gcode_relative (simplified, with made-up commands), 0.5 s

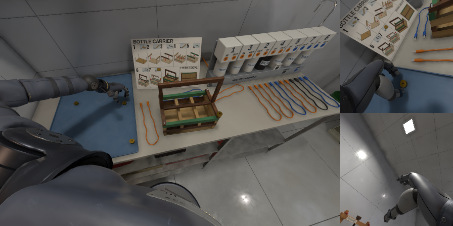R 418 18 907, 98 20 -2, 1 5 100, 96, tips 15 -12 123, 21 106 124, 4 106 125, -13 107 122, -28 104 102. L 467 501 54, 0 0 -100, -99 15 0, 41, tips 15 -19 125, 24 -75 126, 6 -75 125, -10 -40 66, -21 -39 60. Base. Head 25 55. Camera 116 30 643, 52 24 -82, 42 -91 0

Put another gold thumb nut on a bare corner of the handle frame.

T2 G91 G1 X-0.9 Y-0.3 Z-13.9 A0.0 B0.0 C0.0 S39.3
T2 M100 (thumb) 0.0 1.3 0.0
T2 M100 (index) 0.0 -1.0 0.1
T2 M100 (middle) 0.0 1.4 0.2
T2 M100 (little) -0.2 -1.0 -0.1
